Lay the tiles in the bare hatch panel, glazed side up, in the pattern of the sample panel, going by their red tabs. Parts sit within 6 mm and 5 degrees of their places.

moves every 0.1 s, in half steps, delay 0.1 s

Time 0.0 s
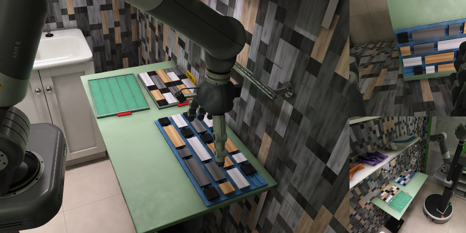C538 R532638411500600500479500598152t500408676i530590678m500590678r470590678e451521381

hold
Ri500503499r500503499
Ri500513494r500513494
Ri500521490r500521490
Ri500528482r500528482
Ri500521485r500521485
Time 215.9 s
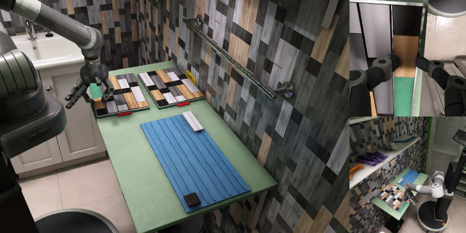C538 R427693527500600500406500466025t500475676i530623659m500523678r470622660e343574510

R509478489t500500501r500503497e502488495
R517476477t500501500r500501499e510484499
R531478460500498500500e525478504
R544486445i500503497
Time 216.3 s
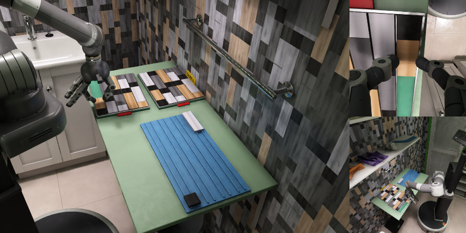C538 R429688524500600501406500466026t500474676i530623659m500523678r470625657e344571509

R554494430
R558498423
R561500420
R562500422500498500500
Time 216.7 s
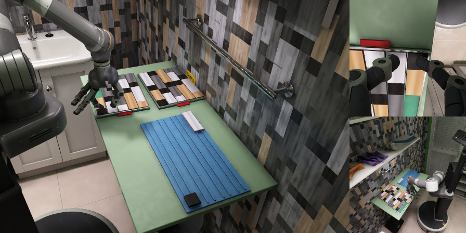C538 R442687508500600501406500465025t500474676i530622659m500523678r470625657e356567513

R562500422
R561500420
R561498420497500499500
R562498422
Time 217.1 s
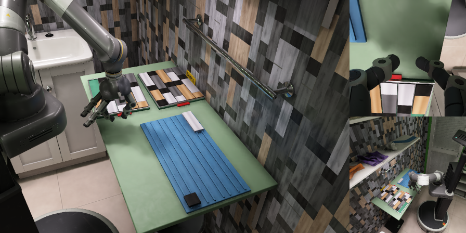C538 R455687490499600501407500464025t500474676i530622659m500523678r470625657e376564519

R562500422499498498500
R561500420
R561500420
R561500420
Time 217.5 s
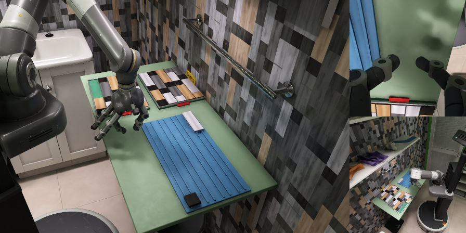C538 R469687472500600501407500463025t500475676i530622659m500523678r470625657e400562520

R559500420
R562500422498498501500
R562500422
R561500420499500498500
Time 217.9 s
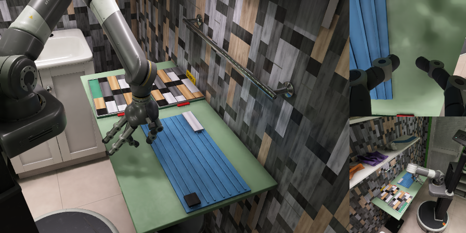C538 R483687454499600500408499462025t500475676i530622659m500523678r470625657e424563514

R561498420
R559498420499498498500e582516457
R560500422
R562500422
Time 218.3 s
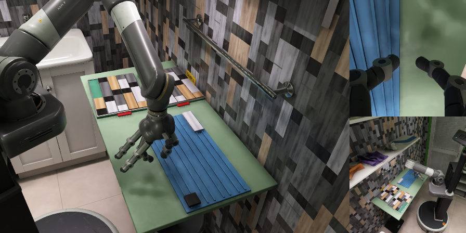C538 R496687436499600501408500461025t500475676i530622659m500523678r470625657e444565505

R561500420
R561500420
R560500422499498498500
R560500422
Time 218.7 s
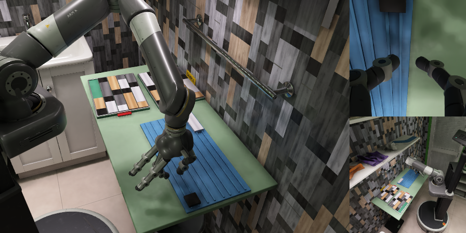C538 R510687419499600500408500461025t500475676i530622659m500523678r470625657e461569492

R554498430
R544498443
R531500460
R519500475
